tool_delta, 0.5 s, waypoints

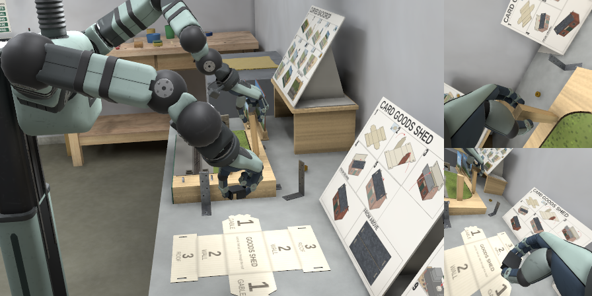R 7 400 847, -14 95 27, 88 0 47, 26, tips 14 17 105, 19 55 106, 5 55 105, -9 37 47. L 63 414 1331, 7 98 20, -100 8 -2, 28, tips 13 -19 104, 20 -59 105, 5 -59 105, -8 -34 55. Base. Camera 590, -2 35 94, 100 5 0

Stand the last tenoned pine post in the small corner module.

R500500500500500500485t500510499i499495499m500495498r500500500 L500500500500500500484t500492500i500508500m500510500r500500500 B500500500
